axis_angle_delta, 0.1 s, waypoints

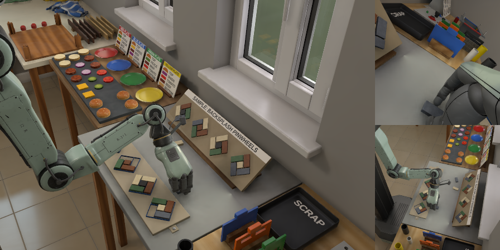R 517 -132 19, 7 -1 -100, -4 -100 1, 12, tips 20 34 149, 20 78 150, 8 52 90, -13 48 80. Base. Camera 51 -879 930, 44 67 -60, 84 -54 1

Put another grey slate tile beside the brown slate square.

position: 0.1 0.0 -0.2; rotation: 0.29 -0.26 0.92 0.4; gripper: 0.6; thumb: 0.0 0.5 0.0; index: 0.1 -0.6 -0.1; middle: 0.0 0.0 -0.2; ring: 0.0 0.0 -0.2
base: 0.0 0.0 0.0
